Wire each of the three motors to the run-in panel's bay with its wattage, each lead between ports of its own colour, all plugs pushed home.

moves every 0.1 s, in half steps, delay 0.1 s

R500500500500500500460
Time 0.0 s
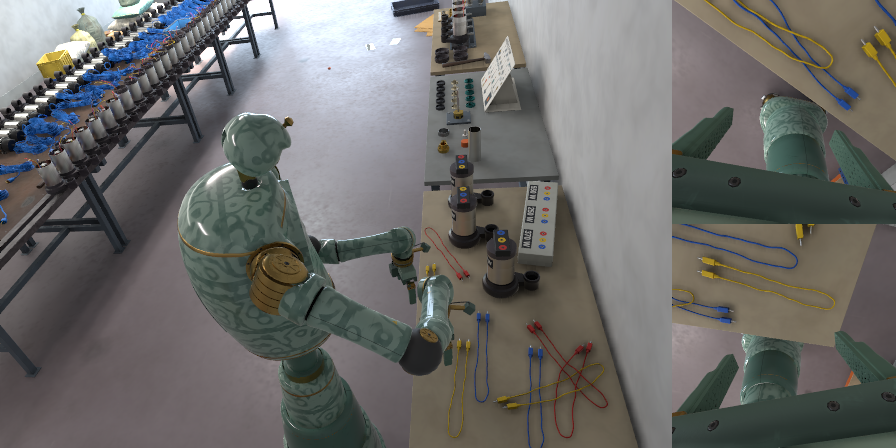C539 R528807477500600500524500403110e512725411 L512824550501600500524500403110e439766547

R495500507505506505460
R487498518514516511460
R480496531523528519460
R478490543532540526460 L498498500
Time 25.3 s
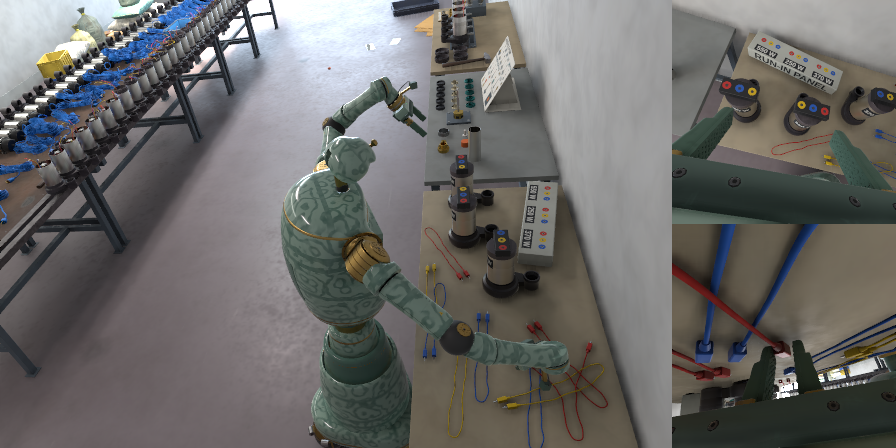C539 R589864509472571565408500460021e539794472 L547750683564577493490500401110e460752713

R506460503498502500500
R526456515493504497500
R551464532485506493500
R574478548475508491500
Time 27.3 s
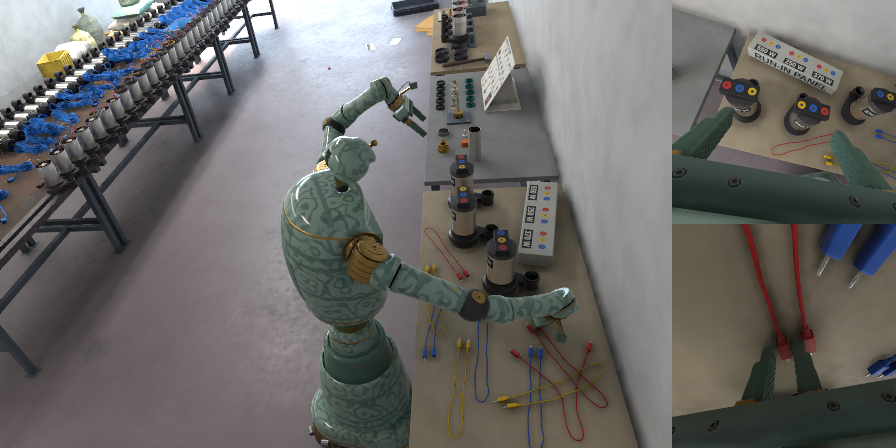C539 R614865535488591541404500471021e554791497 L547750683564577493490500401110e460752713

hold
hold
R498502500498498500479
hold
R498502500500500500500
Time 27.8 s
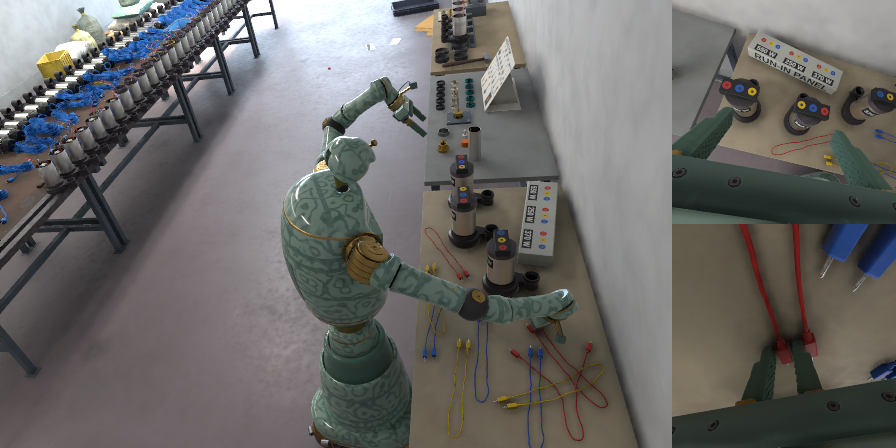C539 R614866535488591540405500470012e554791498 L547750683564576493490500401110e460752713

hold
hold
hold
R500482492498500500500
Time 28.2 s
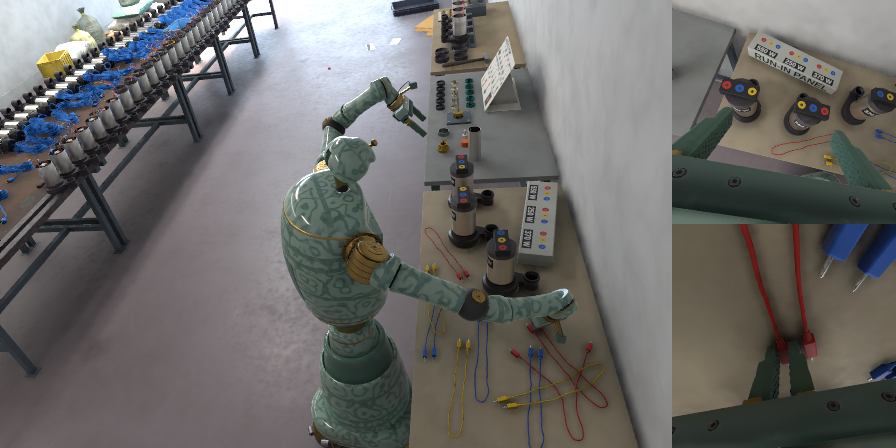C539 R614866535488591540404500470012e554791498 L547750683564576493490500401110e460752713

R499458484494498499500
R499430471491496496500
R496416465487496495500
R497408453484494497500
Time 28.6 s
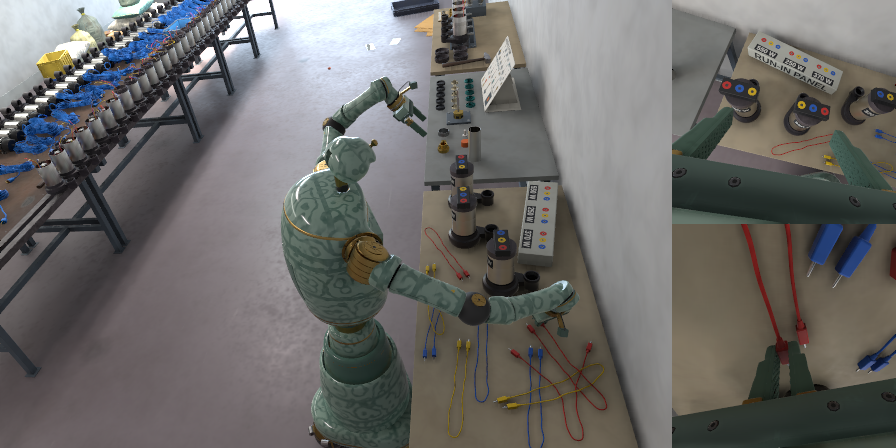C539 R614855530489593535405501469012e553787490 L547750683564576493490500401110e460752713

R498404443484494497500
R501406431485492495500
R503410419483490495500
R505412407481490492500
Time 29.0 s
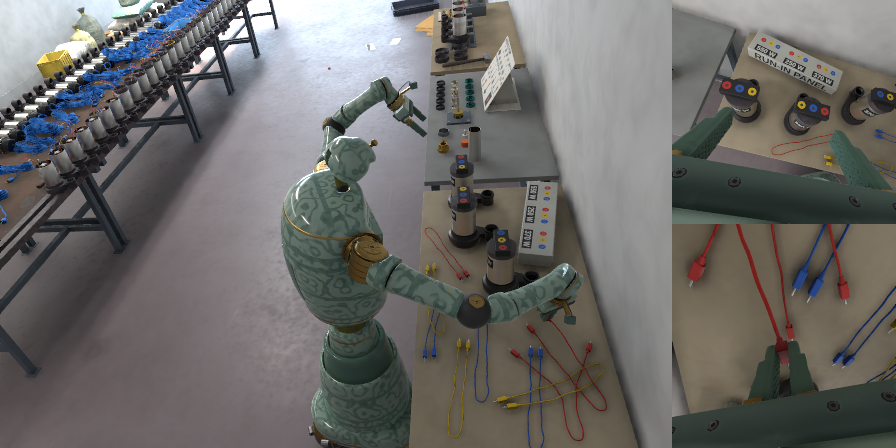C539 R614833515492597521407500463012e551774477 L547750683564576493490500401110e460752713

R505414399481488492500
R505416399481488492500
R507416399479488492500
R507414398479488492500
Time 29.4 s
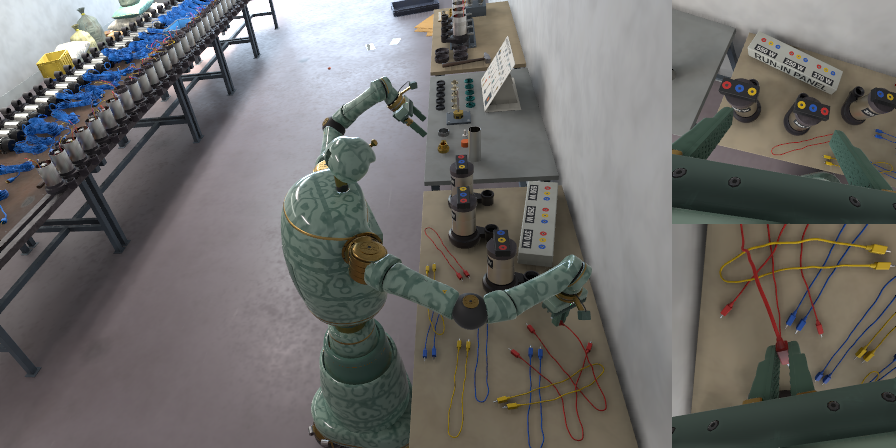C539 R615815493497600506411500455012e547765469 L547750683564576493490500401110e460752713

R507414399481488490500
R504414403481488490500
R501416409483490491500
R500414413483490491500
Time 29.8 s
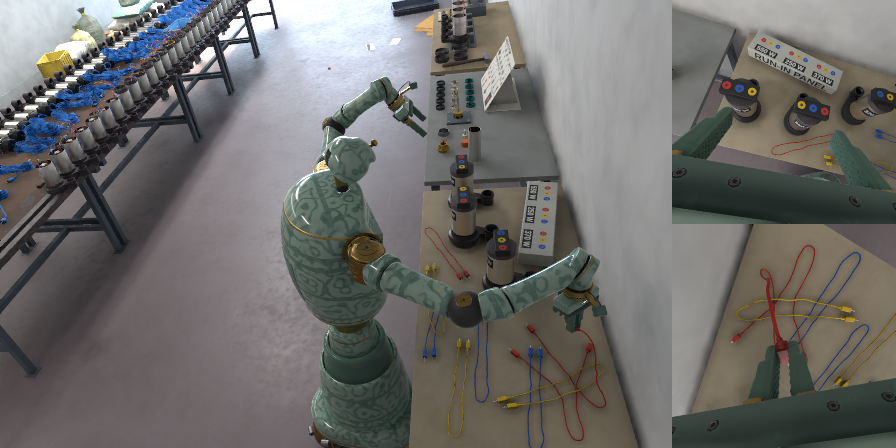C539 R616796472504600494415500447012e544758465 L547750683564576493490500401110e460752713

R499414418483490491500
R496414424485490491500
R493416428487490492500
R492418433487492492500
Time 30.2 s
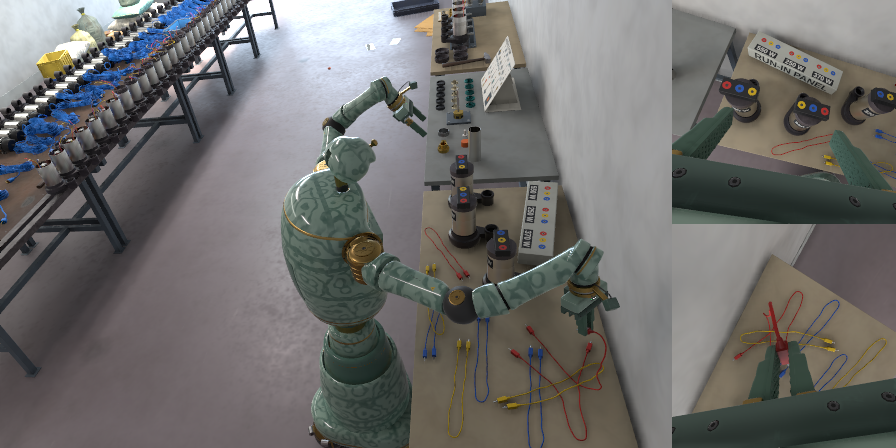C539 R616780457511598485419500442012e542753464 L547750683564576493490500401110e460752713

R491416437487492492500
R489416439487492492500
R489416441487492492500
R488416443488492490500
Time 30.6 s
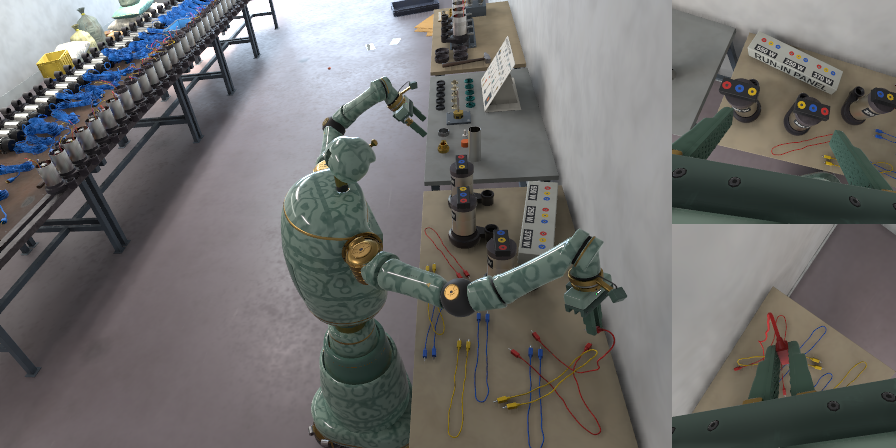C539 R614762443518596478422500437012e541746463 L547750683564576493490500401110e460752713

R488414447488492490500
R488412453486492489500
R487412461484492487500
R485412471485492485500
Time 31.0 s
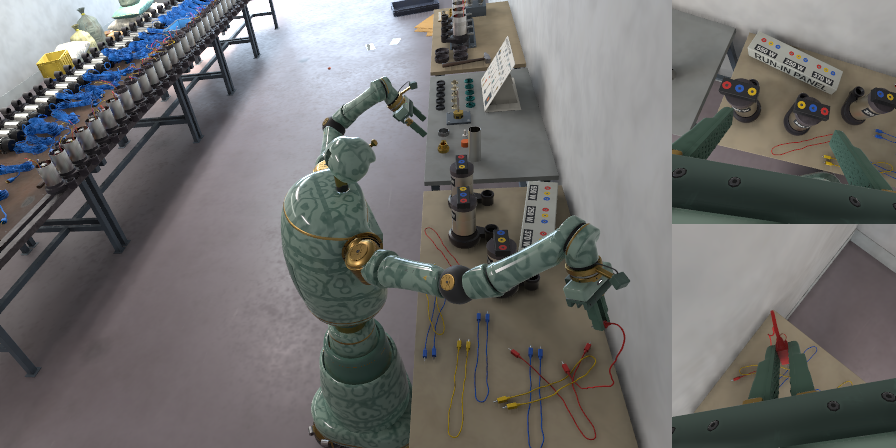C539 R611744432527592471427500432012e541737466 L547750683564576493490500401110e460752713

R482412476483494483500
R483414485483494483500
R481414490481494482500
R480414496481494482500
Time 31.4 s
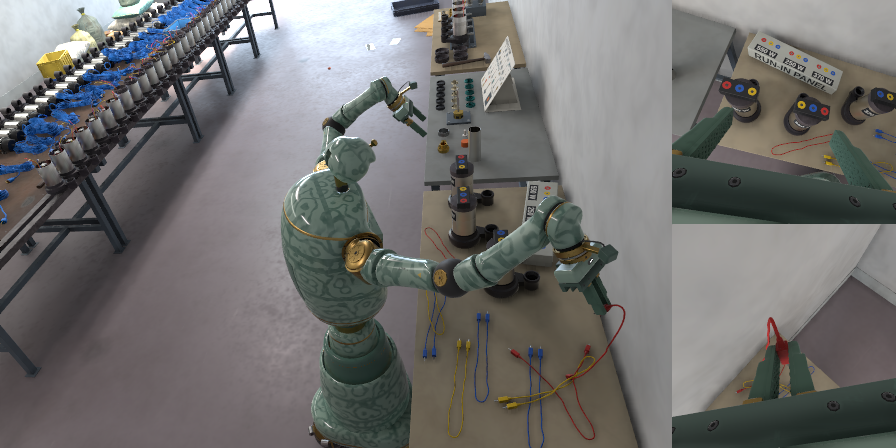C539 R607725428540583462430500428012e538731466 L547750683564577493490500401110e460752713

R480414500481494480500e479482490
R480416500483494481500
R480420500483494481500
R485434503486496485500
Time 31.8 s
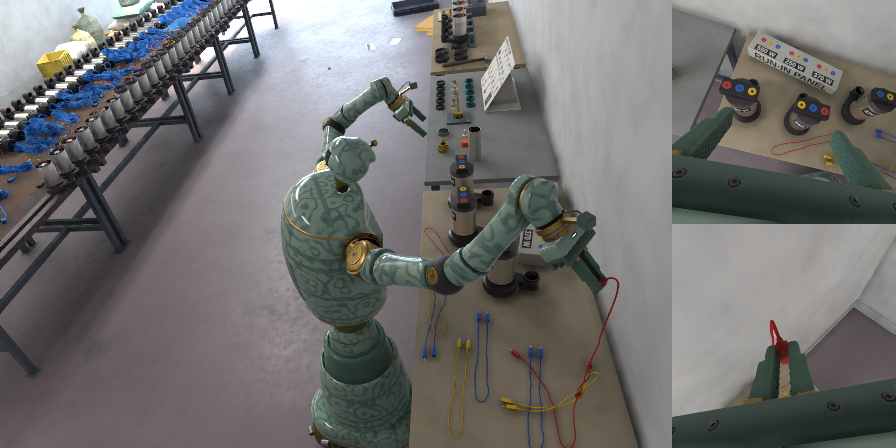C539 R603707428553571453434500425012e534727464 L547750683564577493490500401110e460752713

R489452502490498488500
R494472499
hold
hold
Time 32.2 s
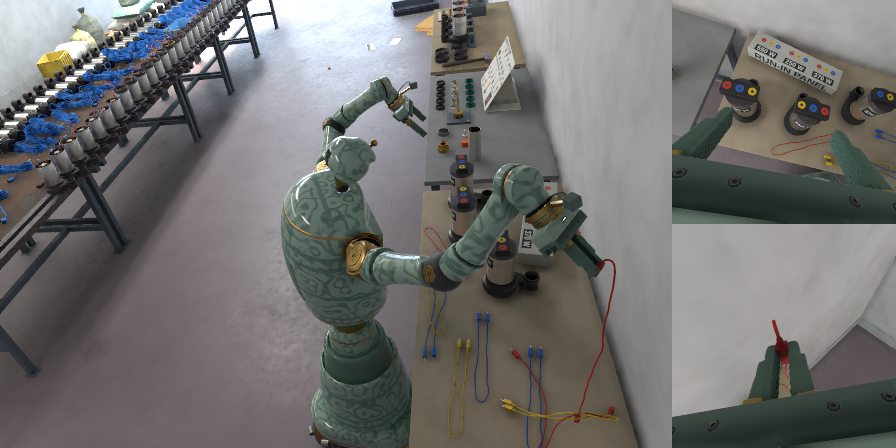C539 R601698428558564450435500424012e533725465 L547750683564577493490500401110e460752713

hold
hold
hold
hold
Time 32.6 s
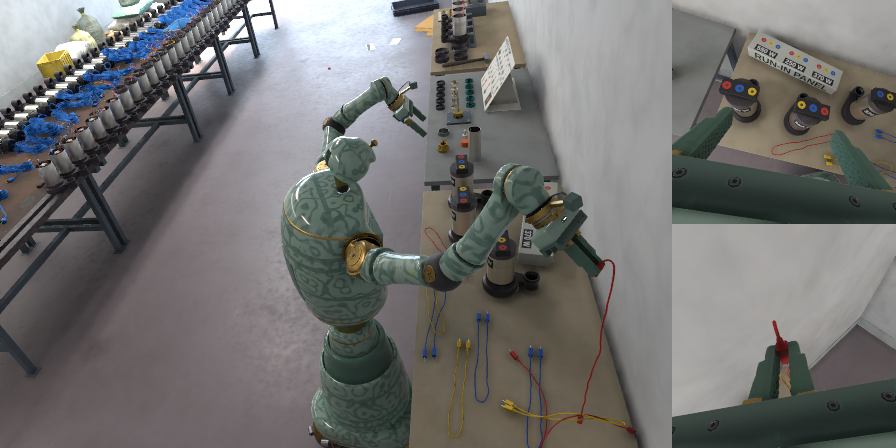C539 R601698428558564450435500424012e533724465 L547750683564577493490500401110e460752713

hold
hold
hold
hold
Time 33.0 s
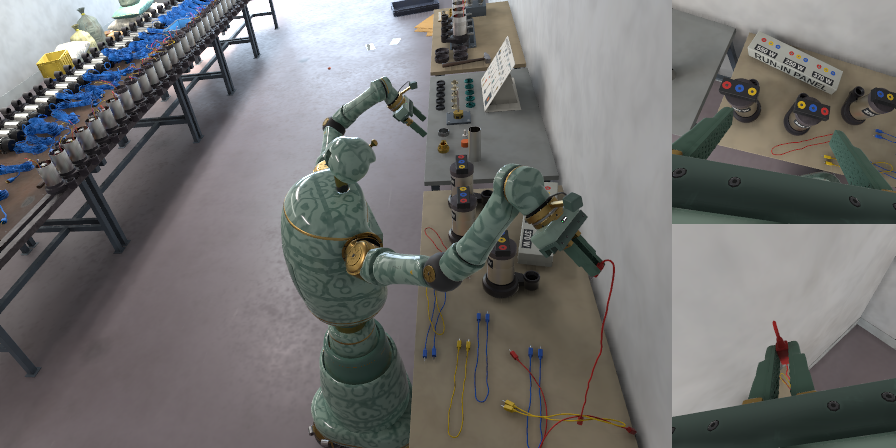C539 R601698428558564450435500424012e533724465 L547750683564577493490500401110e460752713

hold
hold
hold
hold
L498498498500510498460
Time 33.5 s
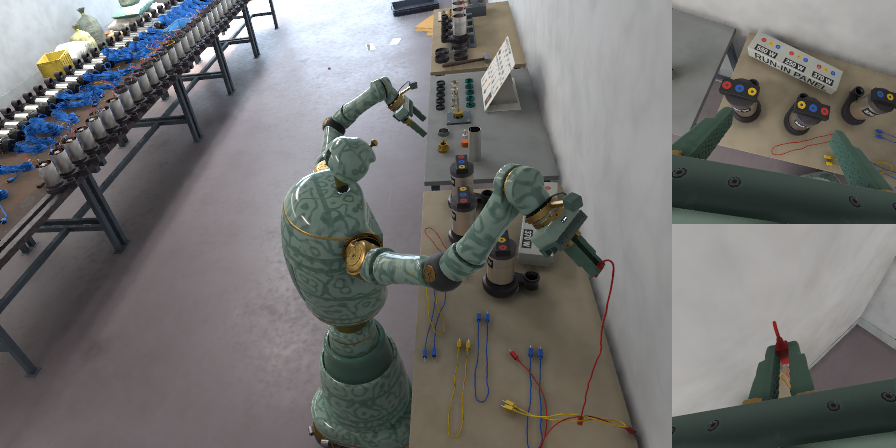C539 R601698428558564450435500424012e533724465 L547750683564577493490500401110e460752713

L499498496500520498460
L499498496498530498460
L499500494499540496460
L497498493497548493467
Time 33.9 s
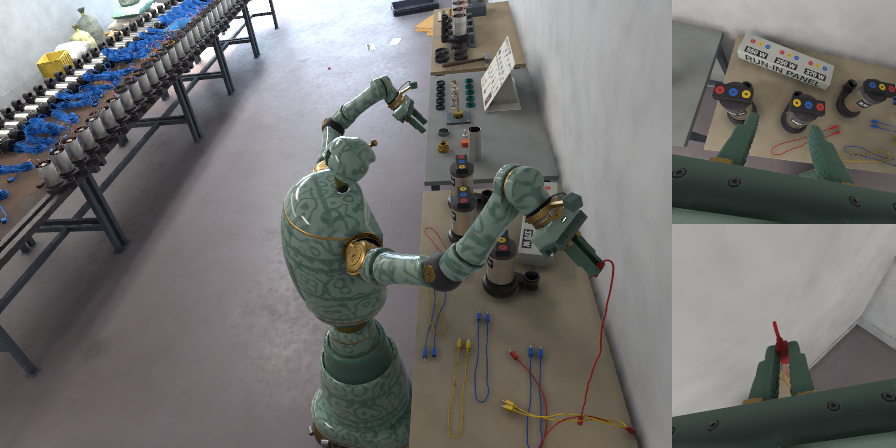C539 R601698428558564450435500424012e533724465 L547750682563576485477500403052e459752713

L495498493497550493500
L495498493499546496500
L497498493499540496500
L497498493498532498500
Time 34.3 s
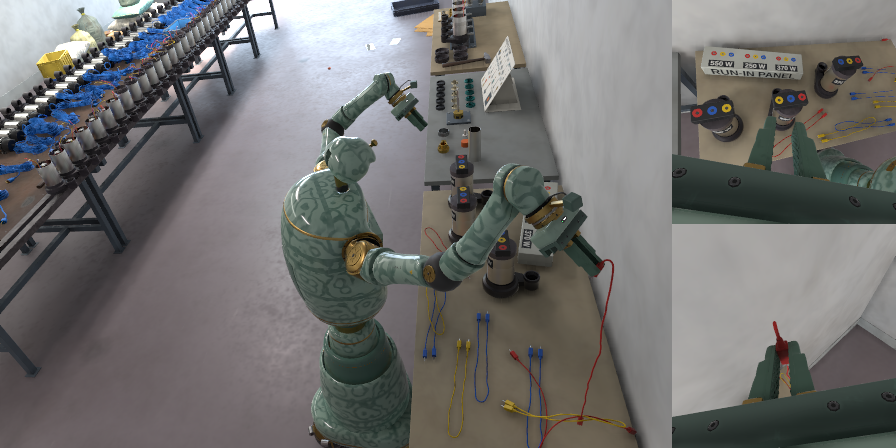C539 R601698428558564450435500424012e533724465 L546749681557573462444500417019e459754713

L497500495498522500500
hold
L498500500500502500500
hold
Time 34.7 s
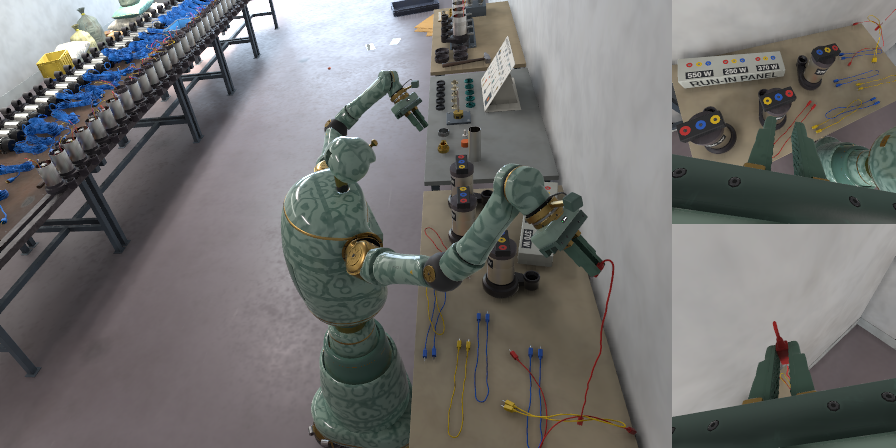C539 R601698428558564450435500424012e533724465 L546749680550572452431500428019e461755713

hold
R502506523498496500500
R508516546498494500500
R514524566500494500500
R517528583502492500500
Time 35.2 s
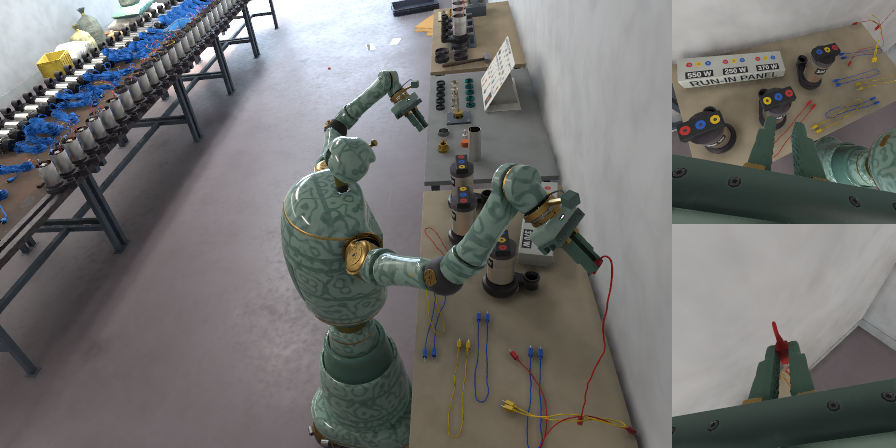C539 R602700433559564451437499423012e533727463 L545749680550572452431500428019e461755713

R518532589502490500500e503518493
R517534593502488500500
R517536593502488500500
R519540595502488502500
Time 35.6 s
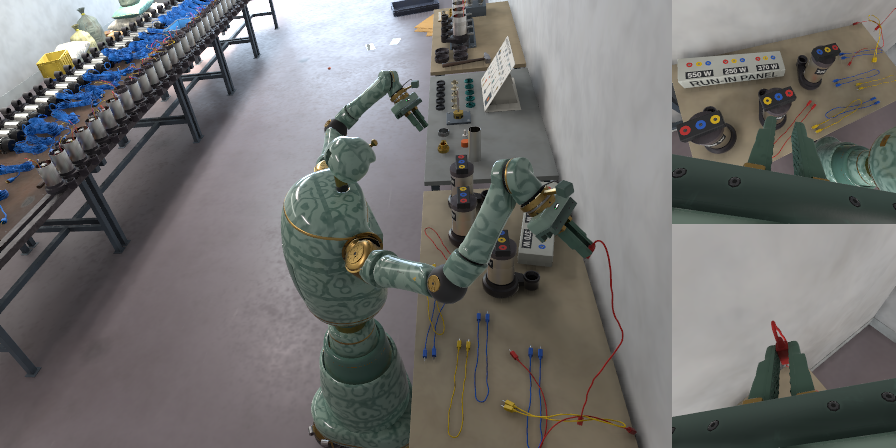C539 R606706451563563455442500419012e534732462 L546749680550572452431500428019e461754713

R519540597502488502500
R518542599500486500500
R519544597500486500500
R519546597502484500500
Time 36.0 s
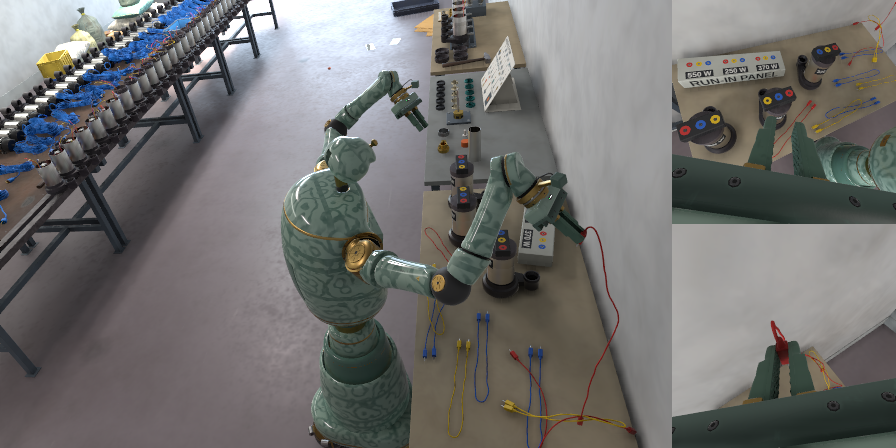C539 R610715471566564460449499414012e536734463 L546750680550572452431500428019e461754713

R520548599502484500500
R518548599500484500500
R519548597500484500500
R517546597502484500500
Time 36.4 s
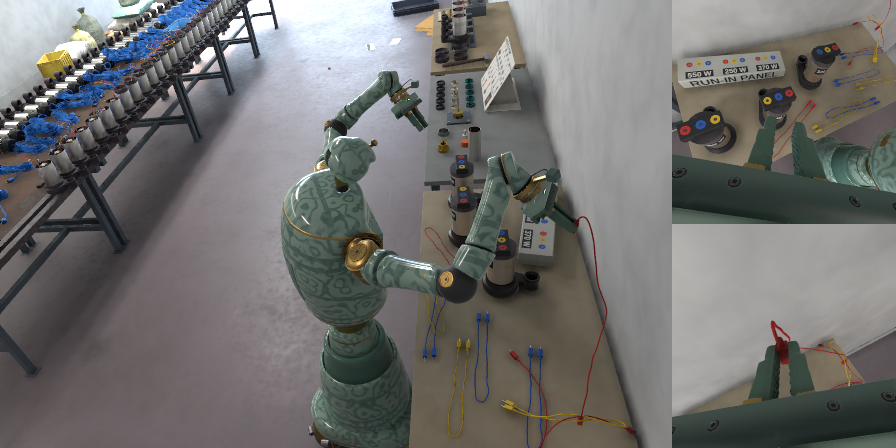C539 R614726493570564468459499409012e541737466 L546749680550572452431500428019e461754713

R517544593502486500500
R517544593500486500500
R516542590500488500500
R514538588500488500500
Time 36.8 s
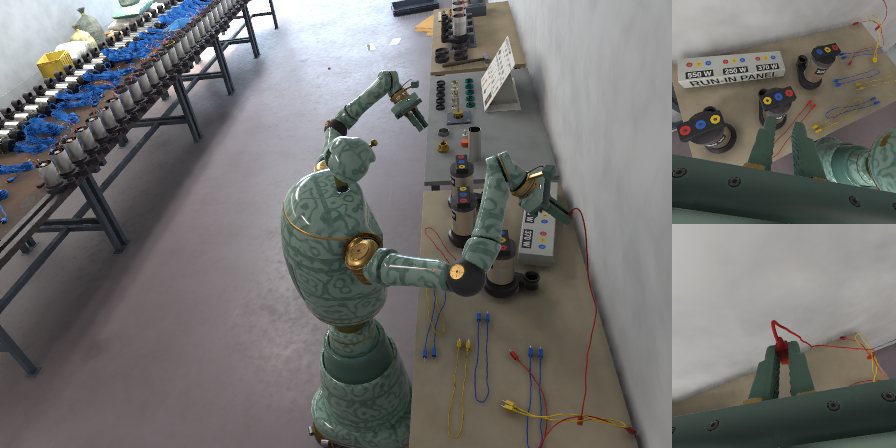C539 R619737516573564477470500405012e549739475 L546749680550572452431500428019e461754713

R512536586500488500500
R513534584500490500500
R513532582500492500500
R513530582500490500500
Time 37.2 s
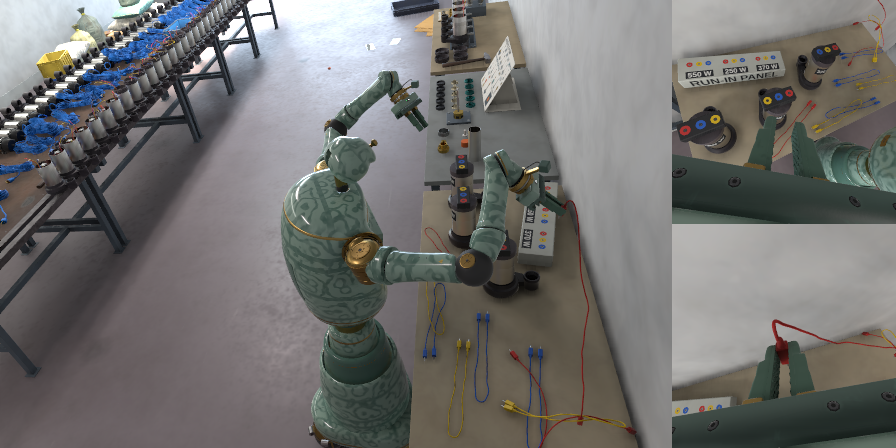C539 R621744532574564482476499403012e553740482 L546749680550572452431500428019e461754713

R512528579500490498500
R512530578500492498500
R512528576500492500500
R512530579500492500500
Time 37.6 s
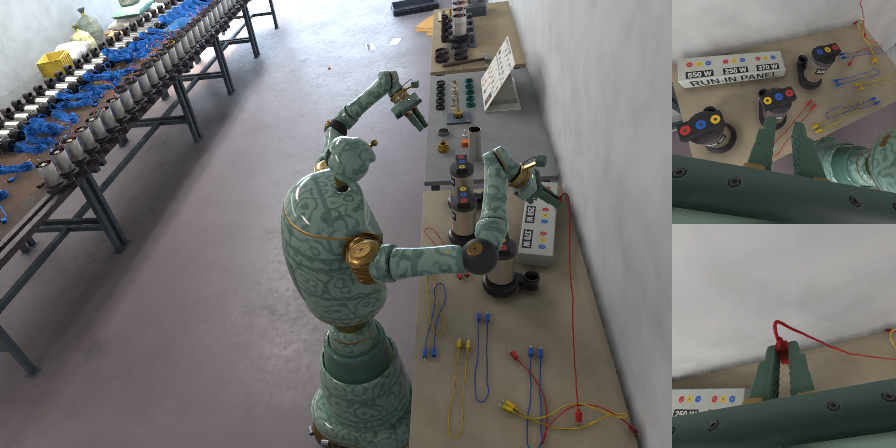C539 R625751549575564486482499402012e559742494 L546749680550572452431500428019e461754713

R512528578502492498500
R511528573502492498500
R509522561500492500500
R506516546500494500500
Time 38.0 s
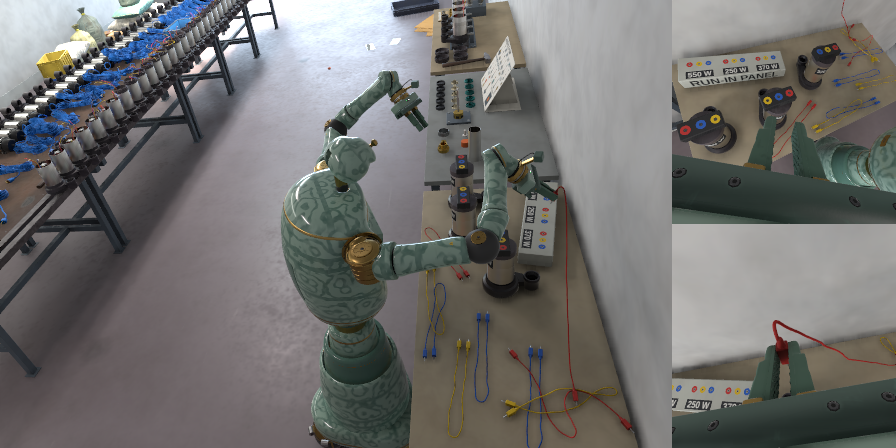C539 R627757566576564491488500401012e562745506 L546750680550572452431500428019e461754713

R501508525
hold
hold
hold
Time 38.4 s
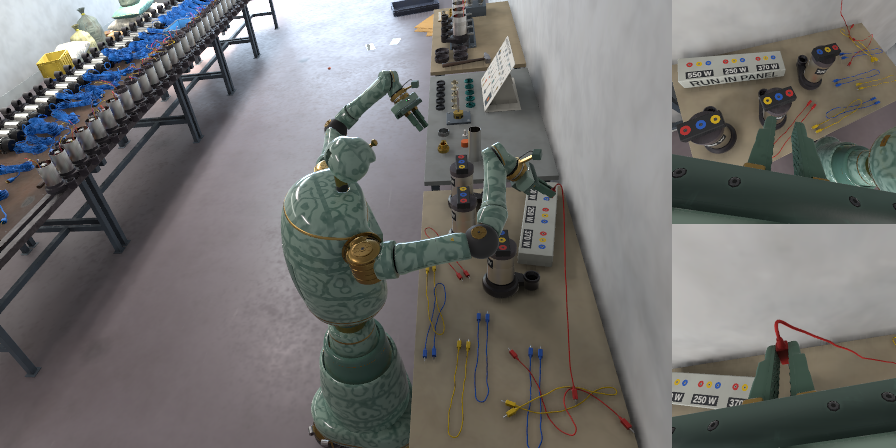C539 R628760573576564493491500400012e563746511 L546750680550572452431500428019e461754713

hold
hold
hold
R498496498
hold
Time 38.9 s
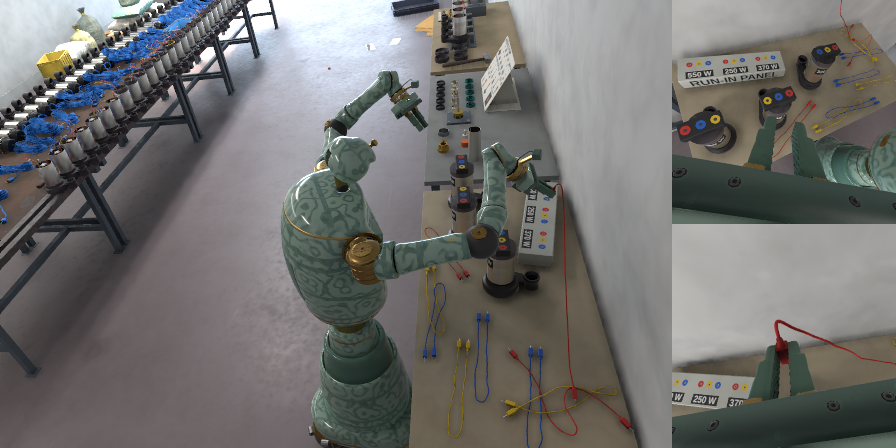C539 R628760572576564493491500400012e563746511 L546749680550572452431500428019e461754713

hold
hold
R496502477500502500500
R495506452500504500500
R492508425500506500500
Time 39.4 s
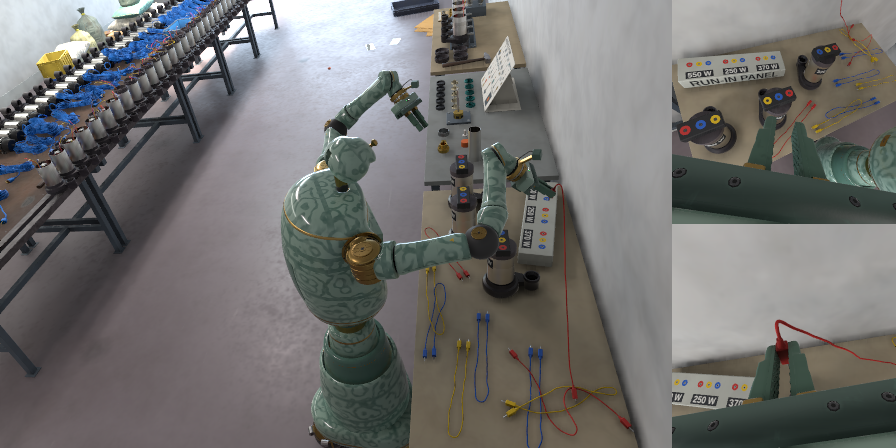C539 R628760569576564492490500401012e563747507 L546750680550572452431500428019e461754713

R491510409500508500500
R490510400500508500500
R488506398500510500500
R487496396500510500500
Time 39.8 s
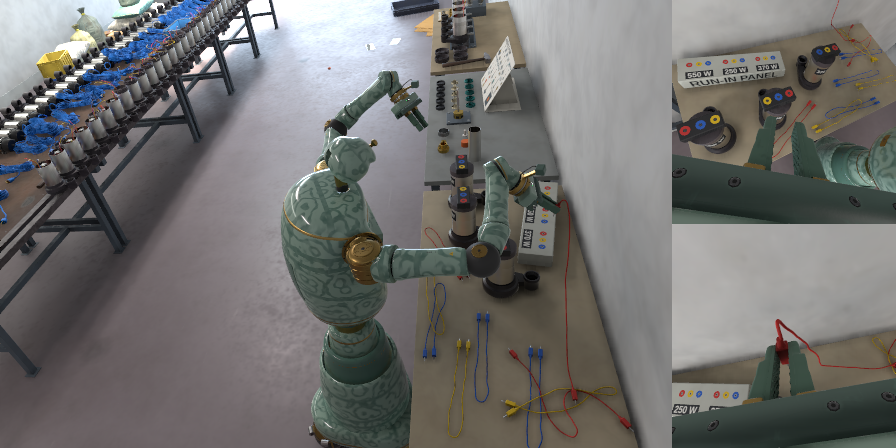C539 R626762552576564489485500401012e560749494 L546749680550572452431500428019e461754713

R487484396500510502500
R485472397500510502500
R484460399500510500500
R485452404500510500500
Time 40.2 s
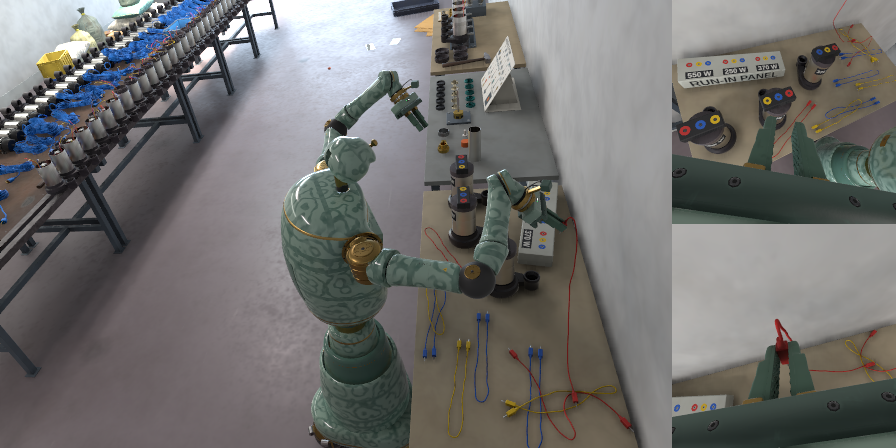C539 R624759530575564483478500402012e553749478 L546749680550572452431500428019e461754713

R485446406500510500500
R486442410498510500500
R486438414500510500500
R486432424500508500500
